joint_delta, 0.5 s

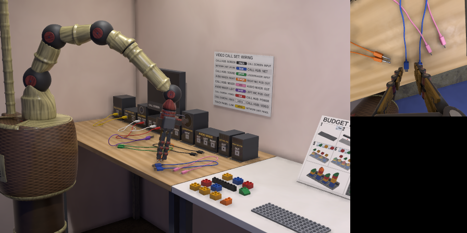R joints 54 27 48 61 -6 55 155, 370 -504 866, -17 9 -98, -42 -91 -1, 35. Torso joints 252. Base. Camera -859 -1937 1451, 66 72 -21, 74 -68 0

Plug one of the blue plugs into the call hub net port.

R500496515488497497500500 B500500500
